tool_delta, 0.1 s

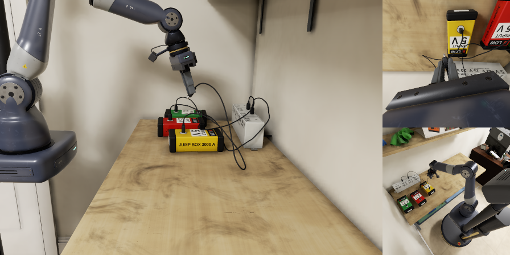R 1 160 980, 31 95 0, -33 10 94, 12. Base. Camera 1223, 1 28 96, 100 -2 0

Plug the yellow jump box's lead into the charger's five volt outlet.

R445538511497488494488 B500500500
